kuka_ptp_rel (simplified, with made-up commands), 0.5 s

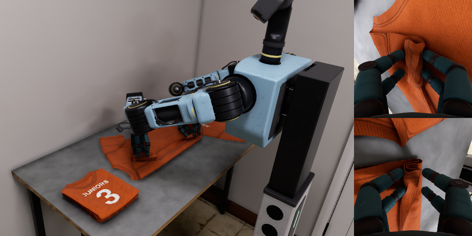R joints 66 29 -90 76 -84 95 47, 396 -140 34, -53 0 -85, -85 -1 53, 28, tips 18 -22 131, 19 22 131, -19 23 131, -19 -22 131. L joints 64 19 -83 64 -104 105 17, 449 154 35, -41 24 -88, 76 -44 -47, 28, tips 18 22 131, 19 -22 131, -19 -22 131, -19 22 131. Torso joints 731. Base. Camera -272 936 747, 52 -73 -45, -79 -61 8

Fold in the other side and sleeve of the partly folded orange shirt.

R: PTP_REL {A1 0.65, A2 -1.02, A3 0.18, A4 -2.06, A5 -0.22, A6 0.28, A7 -1.03}
R: GRIP(37.8)
R: SET_thumb({thumb_x 0.0, thumb_y -2.3, thumb_z 0.1})
R: SET_index({index_x 0.0, index_y 2.8, index_z 0.2})
R: SET_middle({middle_x 0.0, middle_y 2.5, middle_z 0.1})
R: SET_ring({ring_x 0.0, ring_y -2.5, ring_z 0.2})
L: PTP_REL {A1 0.73, A2 -1.97, A3 0.06, A4 -3.04, A5 -0.33, A6 -0.53, A7 -1.12}
L: GRIP(37.5)
L: SET_thumb({thumb_x 0.1, thumb_y 2.4, thumb_z 0.1})
L: SET_index({index_x 0.0, index_y -2.7, index_z 0.0})
L: SET_middle({middle_x 0.0, middle_y -2.1, middle_z 0.1})
L: SET_ring({ring_x 0.0, ring_y 2.8, ring_z 0.2})
